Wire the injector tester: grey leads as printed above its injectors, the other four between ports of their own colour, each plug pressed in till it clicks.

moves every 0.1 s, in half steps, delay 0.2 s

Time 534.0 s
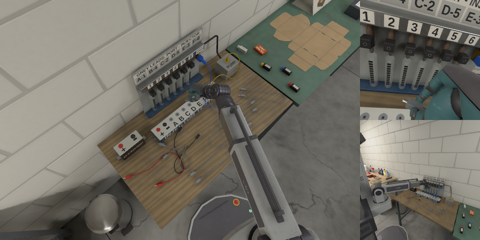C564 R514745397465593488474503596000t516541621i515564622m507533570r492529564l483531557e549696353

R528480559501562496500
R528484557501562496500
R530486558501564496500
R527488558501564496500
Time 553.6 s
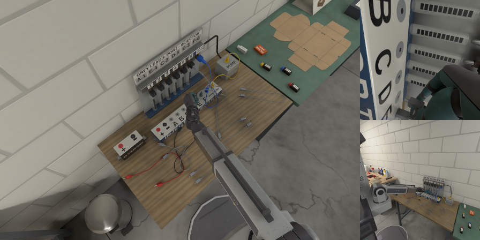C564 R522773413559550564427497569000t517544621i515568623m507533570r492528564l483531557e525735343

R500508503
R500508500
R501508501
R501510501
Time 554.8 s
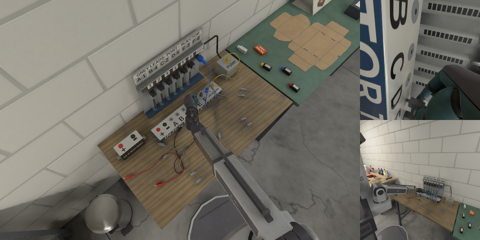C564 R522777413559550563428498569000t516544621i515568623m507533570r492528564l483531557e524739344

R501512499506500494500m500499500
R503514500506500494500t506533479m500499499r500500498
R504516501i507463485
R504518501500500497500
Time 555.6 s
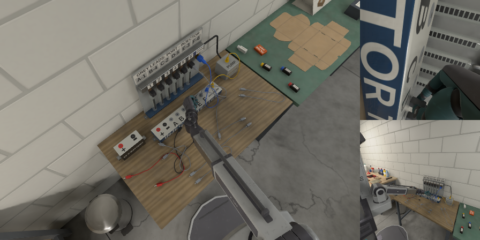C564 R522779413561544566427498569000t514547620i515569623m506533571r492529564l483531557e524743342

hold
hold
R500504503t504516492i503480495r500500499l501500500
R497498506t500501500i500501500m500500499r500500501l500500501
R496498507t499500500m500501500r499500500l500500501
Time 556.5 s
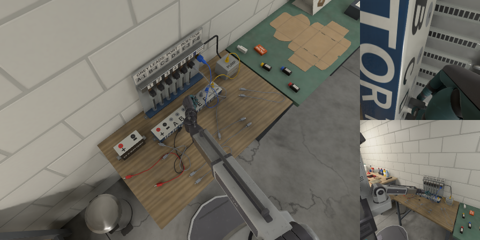C564 R521779413561545565428498569000t514543622i515570623m506534571r492529565l483531557e523743343

R479494484t500490499i500506500m500502504r500500503l500500502
R477482472497498500500t501485499i500504500m500501510r499502509l500500508
R484472462493496501500t501486500i500501500m500499510l500500506
R501468453479488507500t501493501i500498500m500500508r499501506l499501509
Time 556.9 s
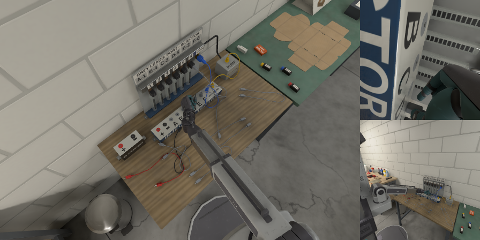C564 R519778412561545565428498569000t514540621i515573623m506533571r492529565l483531557e520742341

R517470446466480511500i500497500m500502507r500500504
R528476449465476513500i500497500r500501503l500502506
R535484456466476514500i500497500r500501503l500501502
R538488462466478514500i500497500l500501502
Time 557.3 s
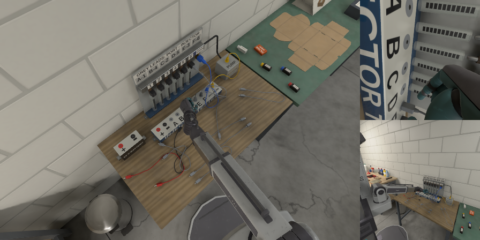C564 R517773403556553564424503564013t515526621i515575623m507534582r491530574l482531566e525730334

R545490460462476513500i500497500l500500502
R554494458456472516500i500497500
R559498458453468518500
R564500456450466518500
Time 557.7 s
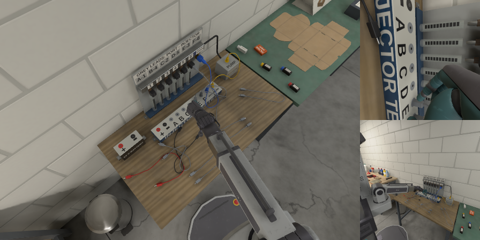C564 R525770392539575554413511547012t515526622i515571623m507536586r492531578l482532570e540719333

R568504458448466518500
R571510458448466518500
R571518460449466517500
R566522465453470516500
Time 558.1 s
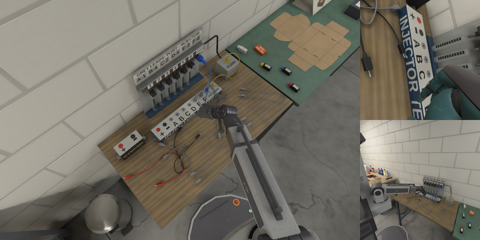C564 R537770382518593531403512522011t515526622i515569623m507536586r492531578l482532570e560713340

R557530472459476513500
R547536476467480510500
R533538484479488504500
R517536492490494501500
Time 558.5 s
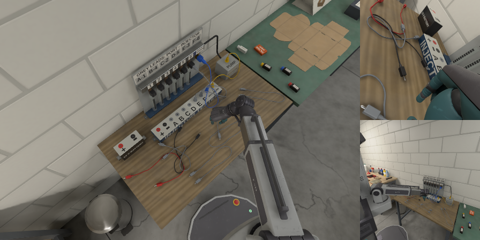C564 R549774374504600506400504500011t515526622i515569623m507536586r492531578l482532570e577717352

R507526496
hold
R501502501
hold
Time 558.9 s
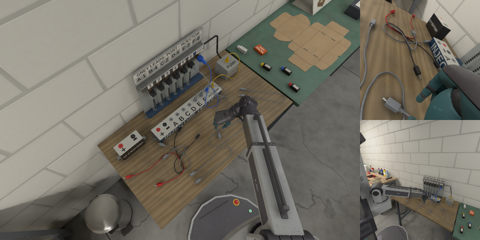C564 R554782370500600493400500492011t515526622i515569623m507536586r492531578l482532571e581724355

hold
R500504494t500501500i500498500
R501508482t501507498i501492499m500500499r500500498l501500499
R503518472500498500500t500501500i500499500m500501501r500500499l500501500
R503526472499496499500
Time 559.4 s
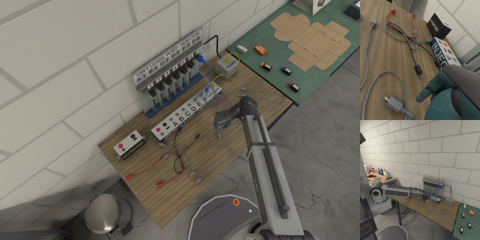C564 R555783369501600493400500492010t515527622i515568623m507536586r492531578l482532570e582725355

R503530480
R500528489500498500500
R500524494
R500518500
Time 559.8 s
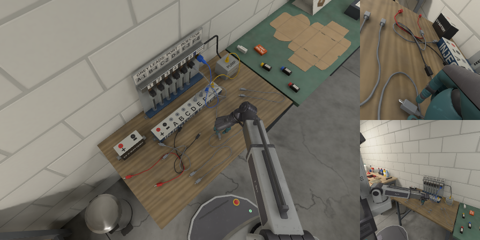C564 R555788363501600493401501490009t515528622i515567623m507537587r492531578l481533570e582728351

R499510501
R499504501
hold
hold
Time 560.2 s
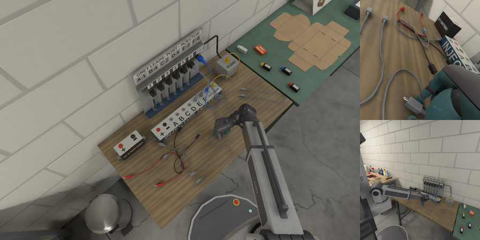C564 R555791363501600493401500489010t515527622i515567623m507537587r492531578l481533570e582732350

Rt500501500i500497499
Rt500504500i501494499
Ri500496499
Rt500505500i500501500
Rt500505500
hold
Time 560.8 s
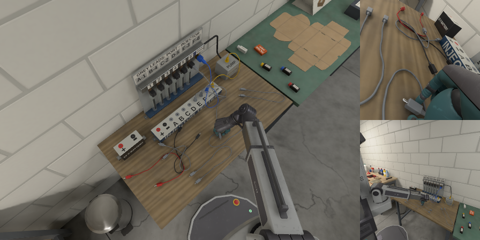C564 R555791363501600493401500489006t515528622i516563622m507537587r492531578l481533570e582732350

Rt500505500i500502501
Rt500505500
Ri499500500
Rt499505500i500496500
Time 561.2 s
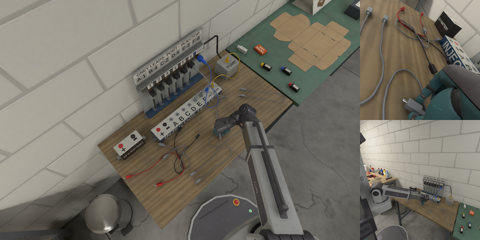C564 R555791363501600493401500489003t515533622i516565622m507537587r492531578l481533570e582732350

Rt499505500
Rt499505500
Rt500502499i500501500
Rt501509496i501493499m500499498r500500498l501499499
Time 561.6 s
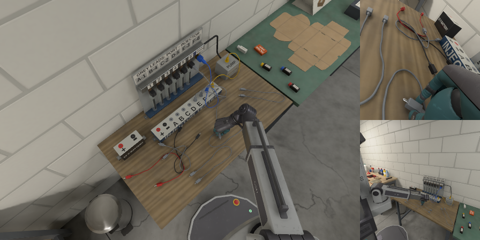C564 R555791363501600493401500489000t515537623i515564622m507537587r492531578l481533570e582732350

Rt501515493i502486497m500498496r500499496l501499496
Rt502518492i503482495m500498496l502499496
R500502500499502501500m500498496r500499496l502500496
R500500500499512501500t502519492i503482495m500498496r500499496l502500496
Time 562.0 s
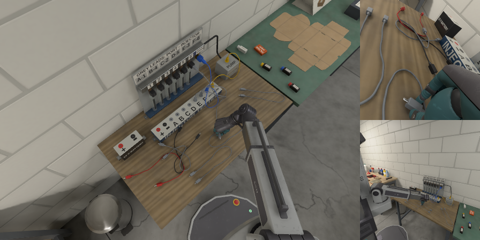C564 R555791363501600493401500489000t516538622i516563622m507536586r492531576l482532569e582732350

R503496500500524500500m500498496r500499496l501500496
R504494499500536500500m500498496r500499496l501499496
R506496497500544500500m500499496r500499496l500499496
R506498497500548500500t502518492m500499496r500499496l500500496
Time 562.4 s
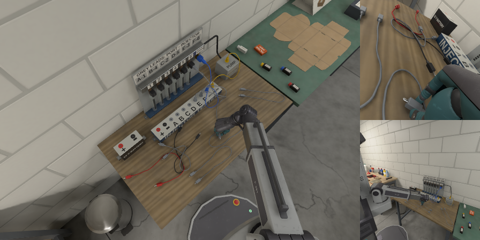C564 R555791363500600493400500498000t516539622i516563622m506534582r492530572l483531563e583731348

R506500497500552500500m500499496r500499496
R506504497500554500500m500499496r500500496l501500498
R506506497499554501500m501499496r500500496
R506506497492552506500m501499496
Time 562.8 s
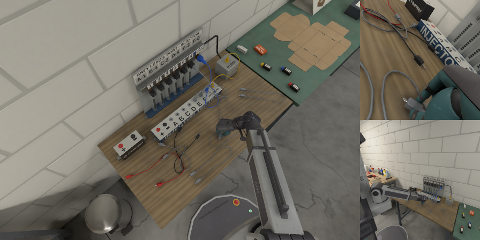C564 R557790362498600493405500532000t516539622i516562622m506533578r492529567l483531558e584730338

R507504499483546511500m500499496r500500497
R507504504473528521500
R507506507466512531500m500500497
R508506508460504537500
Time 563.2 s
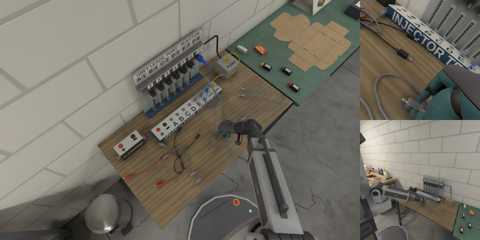C564 R558791361490599488424500565000t515539622i516562622m507532573r492528565l484531557e585731329

R507508507460500537500
R504510507466500534500
R504510504472500528500
R503508503477498523500
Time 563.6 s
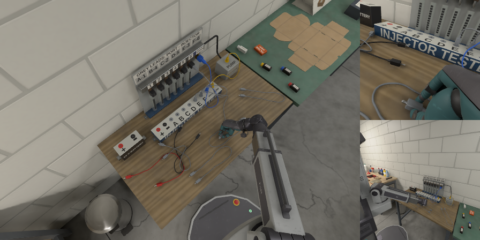C564 R558791361469590468428500570000t515539622i516563622m507532571r492528564l483531556e595738340

R500508503483498517500
R499508501490498510500
R500506500
hold
